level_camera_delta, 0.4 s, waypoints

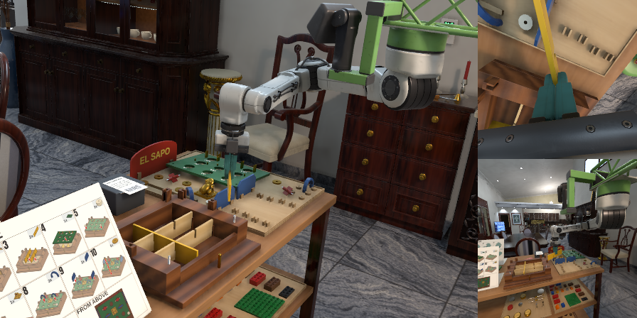R 17 564 1402, 0 100 0, 100 0 3, 5. Base. Camera 720, 3 35 94, 100 -8 0

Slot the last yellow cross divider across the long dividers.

R452480421500450500495 B500500500
